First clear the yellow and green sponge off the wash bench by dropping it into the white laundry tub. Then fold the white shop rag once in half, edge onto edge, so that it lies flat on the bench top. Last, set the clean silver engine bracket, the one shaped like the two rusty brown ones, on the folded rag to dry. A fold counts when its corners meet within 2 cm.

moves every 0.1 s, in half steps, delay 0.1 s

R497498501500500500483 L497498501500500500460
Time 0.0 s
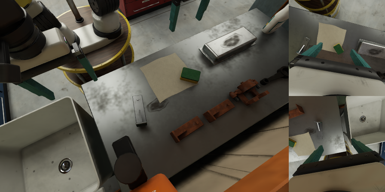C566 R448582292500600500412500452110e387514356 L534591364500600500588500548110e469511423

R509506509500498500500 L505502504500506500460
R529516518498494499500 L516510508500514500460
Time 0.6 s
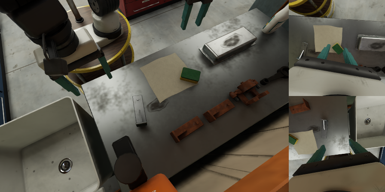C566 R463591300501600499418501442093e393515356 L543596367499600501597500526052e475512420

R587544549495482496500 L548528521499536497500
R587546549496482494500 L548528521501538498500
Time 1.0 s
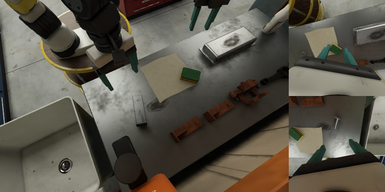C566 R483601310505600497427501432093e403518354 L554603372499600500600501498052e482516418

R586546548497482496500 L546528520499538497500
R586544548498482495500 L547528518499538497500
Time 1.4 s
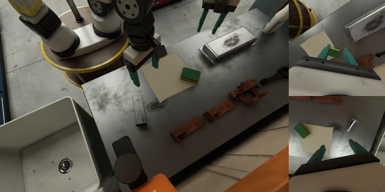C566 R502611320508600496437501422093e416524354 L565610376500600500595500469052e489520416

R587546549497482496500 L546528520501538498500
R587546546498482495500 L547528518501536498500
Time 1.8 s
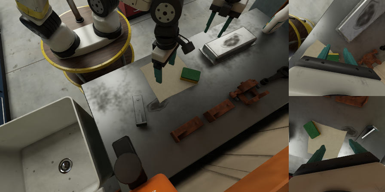C566 R522622331510599495449501414093e431534355 L576617380499600501583501444052e498525415

R587546551496482494500 L546528520499538497500
R586546548496482494500 L546528520501538498500
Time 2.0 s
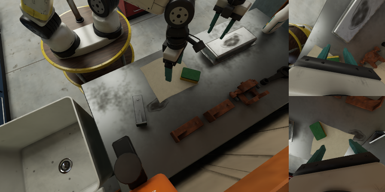C566 R529626335512599495453501411093e435536355 L580619381500600500576500435052e501527415

R586544548497482496500 L546528520500538500500
R583542544497482496500 L546528520500536500500
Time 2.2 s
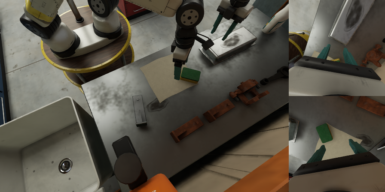C566 R542632341514599495461501408093e446547359 L587623384499600500563501423052e507533416

R569536540497484496500 L541524517499532497500
R552528530498488495500 L530518512499526497500
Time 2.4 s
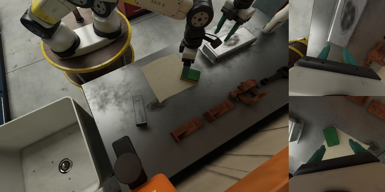C566 R550637346515599495467500406093e453555361 L592627386500600500553500415052e511536416

R531516519 L516508508500516500500
R509506509499498497500 L505502504500506500500
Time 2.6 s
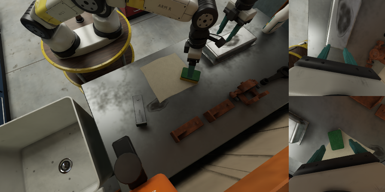C566 R554639348516599495470500405093e456558363 L594628386500600500547500412052e513538417

R499500502
L496498500
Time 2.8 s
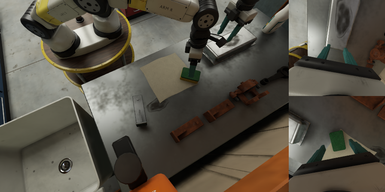C566 R554639348516598495470500405093e456559363 L594628387500600500547500412052e513538417

hold
L497498501
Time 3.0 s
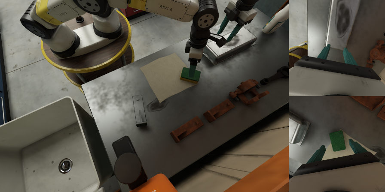C566 R554639348517598495470500405093e456559363 L594628387500600500547500412052e513538417

R496496500
R493494501 L494496504
hold
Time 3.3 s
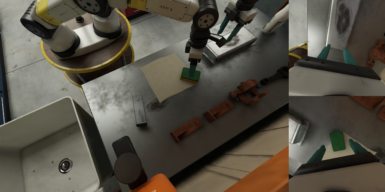C566 R554639348517598495470500405093e456558363 L594628387500600500547500412052e513538417

hold
hold
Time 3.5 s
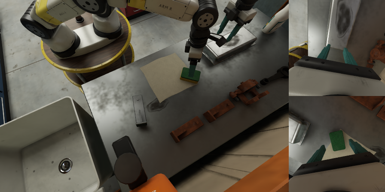C566 R554638348517598495470500405093e456558363 L594628387500600500547500412052e513538417

R498520499
R498540499
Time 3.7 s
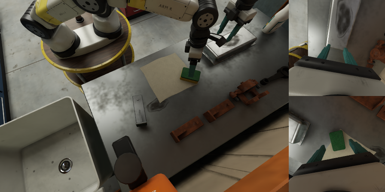C566 R554638348517598495470500405093e456558363 L594628387500600500547500412052e513538417

R499556497
R502560496
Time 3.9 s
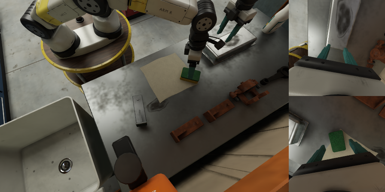C566 R554643348516599495470500405093e456560362 L594628387500600500547500412052e513538417

R501558498
R500544500500502500500
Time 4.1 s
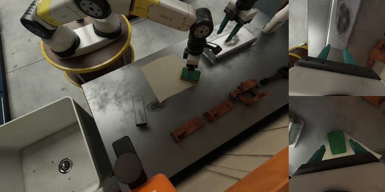C566 R555650347516599495470500405093e458562362 L594628387500600500547500412052e513538417

R497524501 L497496501
hold
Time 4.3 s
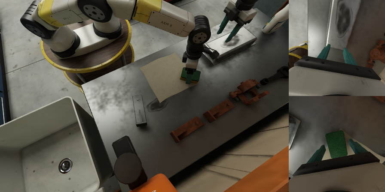C566 R555656347516599495469500405093e459565362 L594628387500600500547500412052e513538417

hold
R496498500500500500461
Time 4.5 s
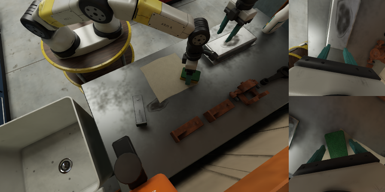C566 R555656347516599495469500405093e459565362 L594628387500600500547500412052e513538417

R497498501
hold
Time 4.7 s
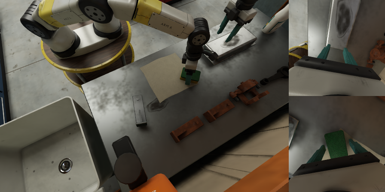C566 R555656347516599495469500405093e459566361 L594628387500600500547500412052e513538417

hold
hold
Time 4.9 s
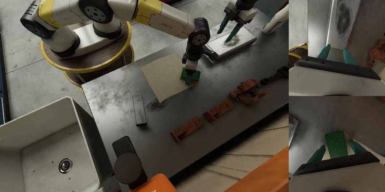C566 R555656347516599495469500405076e459566362 L594628387500600500547500412052e513538417

hold
hold
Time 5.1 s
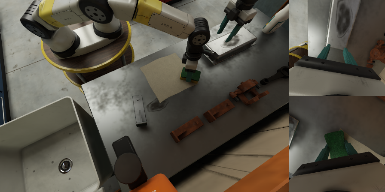C566 R555656347516599495469500405055e459566362 L594628387500600500547500412052e513538417

hold
R496494500
R496480500
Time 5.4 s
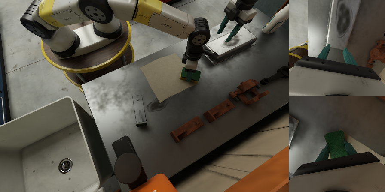C566 R555656347516599495469500405055e459565362 L594628387500600500547500412052e513538417

R497460501
R497440501
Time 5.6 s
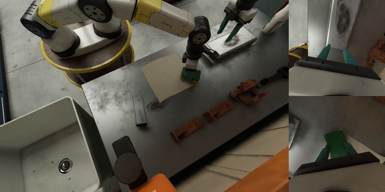C566 R555652347516599495469500405055e458564362 L594628387500600500547500412052e513538417

R497430501
R497438501
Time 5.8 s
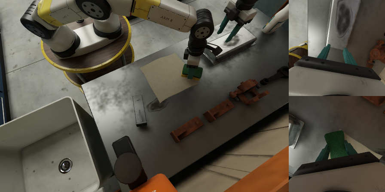C566 R555645347516599495469500405055e457562362 L594628387500600500547500412052e513538417

R497452501
R496474500
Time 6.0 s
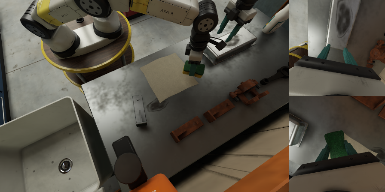C566 R555640347516599495469500405055e457560363 L594628387500600500547500412052e513538417

hold
hold
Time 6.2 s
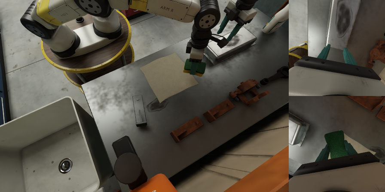C566 R555639347516599495469500405055e457560363 L594628387500600500547500412052e513538417

hold
hold
R478494491500496500500
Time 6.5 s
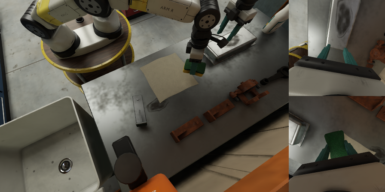C566 R555639347516599495469500405055e457560363 L594628387500600500547500412052e513538417

R451490481499492502500
R427484467499488502500
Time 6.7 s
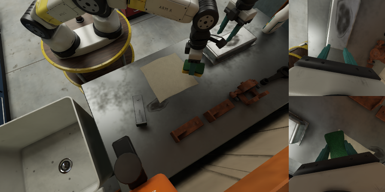C566 R552638345516599495471500404055e456558362 L594628387500600500547500412052e513538417

R412484462499484502500
R404486456500482504500
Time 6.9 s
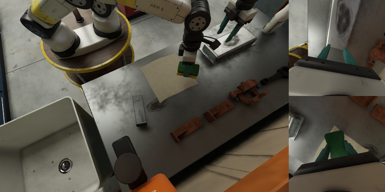C566 R541636340516599495477499403055e446547357 L594628387500600500547500412052e513538417

R401488457500482504500 L494500499
R400492454500484504500e431458458 L478504490
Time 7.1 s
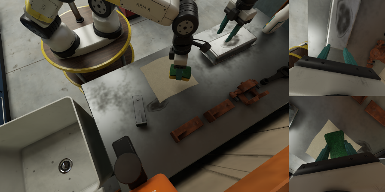C566 R531635335514599496484499401055e438541353 L594628387500600500547500412052e513538417

R398494453500486504500 L461508479
R398498453500486504500 L445512471
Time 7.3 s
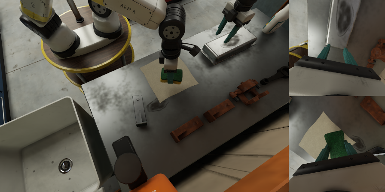C566 R520635330513599497490498401055e430536349 L590629385500600500547500412052e511536416

R399498456500486504500 L436518467
R400498454500486504500 L434518466
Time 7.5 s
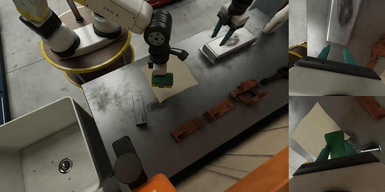C566 R509635325512599498495498400055e422532346 L583631381500600500547500412052e507533416

R398498453500484504500 L435518464
R398498453500484504500 L435518464
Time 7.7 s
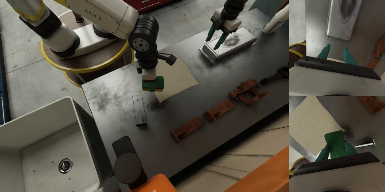C566 R501635321511599498499498400055e418530345 L578633378500600500547500412052e506531415

R400498454500486504500 L433518463
R400498454500486504500 L434518466
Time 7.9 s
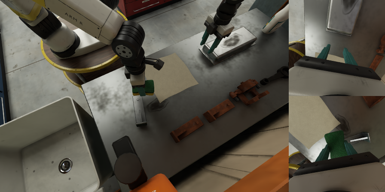C566 R488635315509600499507498400055e407526342 L570636373500600500547500412052e501528414

R400498454500486504500 L434516466
R400498454500486504500 L435518464
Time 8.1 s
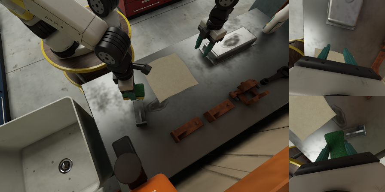C566 R477635310508600499512498401055e400524342 L563638369500600500547500412052e499526413

R398500453500486504500 L437516465
R398500453498486504500 L443514470
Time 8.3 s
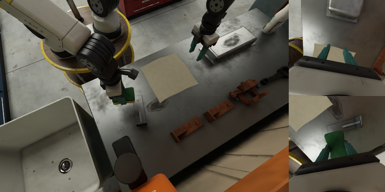C566 R469635306507600500516499401055e397523341 L558639366500600500547500412052e497525412

R400498454498484504500 L453512477
R400498454500484504500 L473506487
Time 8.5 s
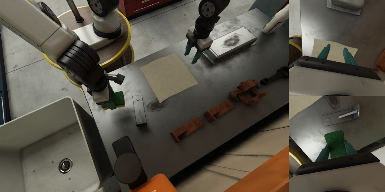C566 R458635301506600499522498402055e391522341 L552641363500600500547500412052e496524411

R400500454500486504500
R400500454500486504500
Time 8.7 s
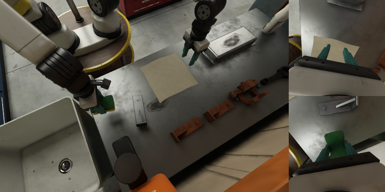C566 R445635294505600500529499404055e382521341 L550642362500600500547500412052e495524410

R400500454500486504500
R401502452498486504500
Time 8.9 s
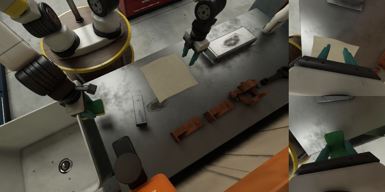C566 R434635289503600500534499406055e378520341 L550642362500600500547500412052e495524410

R401508452499488502500
R402516455501488503500
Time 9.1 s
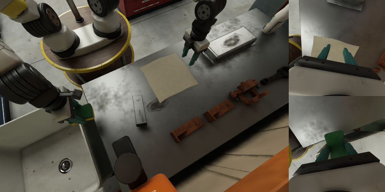C566 R423636284502600500539499408055e373520341 L550642362500600500547500412052e495524410

R404524456498490504500
R405534457498492504500
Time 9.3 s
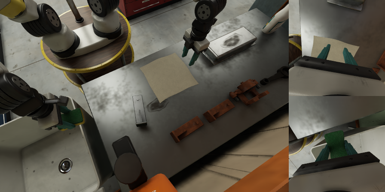C566 R413639279501600500542500409055e370521339 L550642362500600500547500412052e495524410

R409542458499494502500
R414550458499494502500
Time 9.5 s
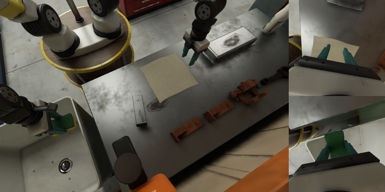C566 R403643274501600500545500411055e367524336 L550642362500600500547500412052e495524410

R416556462
R423560465
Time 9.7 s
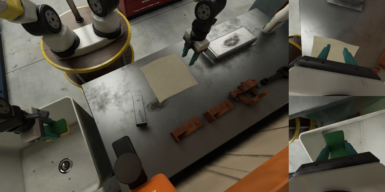C566 R394650269500600500546500411055e364527332 L550642362500600500547500412052e495524410

R431562469
R445552476
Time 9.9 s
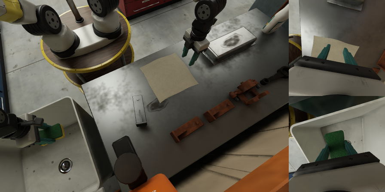C566 R388655267500600500546500411055e362529330 L550642362500600500547500412052e495524410

R461536484500500500529
R479518492
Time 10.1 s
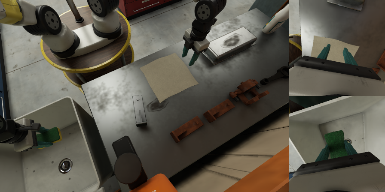C566 R382661264500600501546501411055e359533325 L550641362500600500547500412052e495524410

R493504497
hold
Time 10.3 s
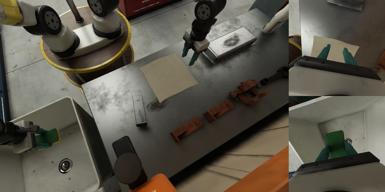C566 R381662263500600501546500411061e359534325 L550641362500600500547500412052e495524410

hold
hold
